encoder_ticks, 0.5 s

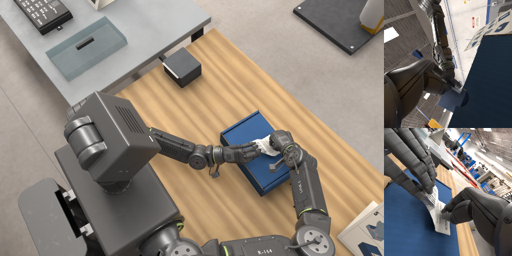R joints 73 30 -102 78 -65 24 133, 552 -14 898, 6 20 -98, 31 93 21, 0, tips 12 35 104, 18 43 106, 3 41 105, -10 42 102, -23 44 92. L joints 9 23 -56 94 54 32 -73, 479 -17 925, 95 -21 -23, -4 63 -78, 0, tips 11 -39 103, 18 -38 104, 3 -42 105, -10 -36 101, -23 -39 92. Torso joints 801. Base. Camera 89 -294 2034, 21 39 -90, 84 -54 -4
2874,2385,886,2940,1307,2320,3565,0,12,35,104,18,43,106,3,41,105,-10,42,102,-23,44,92,2148,2314,1414,3118,2667,2412,1219,0,11,-39,103,18,-38,104,3,-42,105,-10,-36,101,-23,-39,92,801,0,0,2048

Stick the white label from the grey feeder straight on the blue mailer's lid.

2857,2378,893,2923,1310,2317,3547,0,17,68,83,16,22,95,4,32,99,-10,43,102,-23,44,92,2150,2314,1413,3116,2667,2412,1221,0,21,-52,97,17,-31,101,4,-30,98,-10,-36,101,-23,-39,92,801,0,0,2048
